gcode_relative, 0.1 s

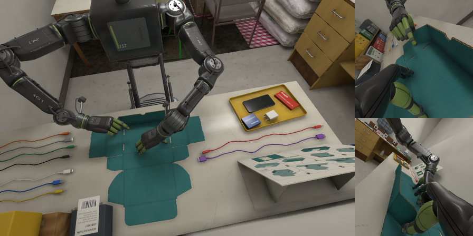R 450 -124 51, 11 45 -89, 21 86 46, 54, tips 15 -1 125, 15 93 125, 6 44 74, -10 40 66, -22 40 59. L 534 13 14, 3 -5 -100, -1 100 -5, 96, tips 15 13 122, 21 -105 125, 4 -105 126, -13 -107 122, -28 -104 102. Base. Camera 870 105 755, -52 5 -85, 17 98 -5

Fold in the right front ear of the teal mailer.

T1 G91 G1 X0.5 Y-0.3 Z0.0 A0.0 B0.0 C0.0 S52.0
T2 G91 G1 X0.0 Y0.0 Z0.0 A0.0 B0.0 C0.0 S95.7
